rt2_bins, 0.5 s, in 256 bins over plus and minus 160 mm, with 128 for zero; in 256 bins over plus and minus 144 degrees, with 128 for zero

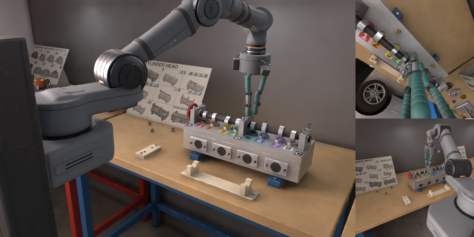R 666 -199 1009, 0 0 -100, 100 -3 0, 19. Base. Camera -322 -613 1359, 76 56 -34, 59 -80 0

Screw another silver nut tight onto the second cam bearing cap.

0 128 128 128 128 128 128 243 128 128 128
